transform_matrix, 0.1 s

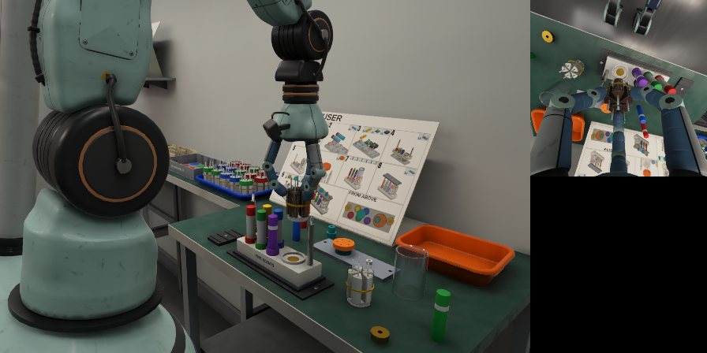R 290 2 173, 1 0 -100, 23 97 0, 38, tips 0 -28 146, 23 13 146, -23 13 146. Base. Camera -169 -441 360, 63 73 -25, 76 -65 0
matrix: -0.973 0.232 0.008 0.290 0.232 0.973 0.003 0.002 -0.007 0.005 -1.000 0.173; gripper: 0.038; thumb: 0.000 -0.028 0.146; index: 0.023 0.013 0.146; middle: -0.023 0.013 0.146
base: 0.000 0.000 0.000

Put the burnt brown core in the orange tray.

matrix: -0.973 0.232 0.002 0.326 0.232 0.973 0.003 -0.015 -0.001 0.004 -1.000 0.208; gripper: 0.023; thumb: 0.000 -0.019 0.143; index: 0.011 0.006 0.141; middle: -0.010 0.005 0.141
